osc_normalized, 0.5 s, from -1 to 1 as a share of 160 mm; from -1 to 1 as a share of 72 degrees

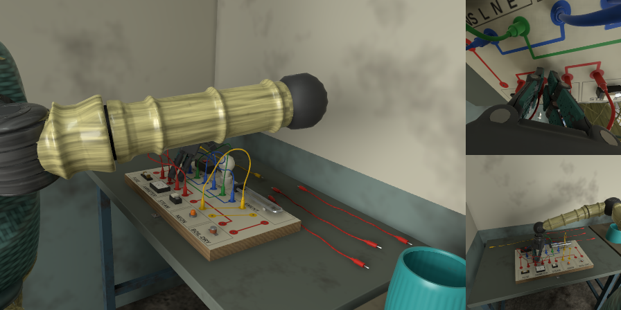R 673 -37 67, -21 30 -93, -79 -61 -1, 11. Base. Camera -263 -855 566, 79 51 -33, 56 -83 5

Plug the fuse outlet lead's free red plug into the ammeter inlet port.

[0.000, 0.000, 0.000, 0.000, 0.000, 0.000, 1.00, 0.000, 0.000, 0.000]
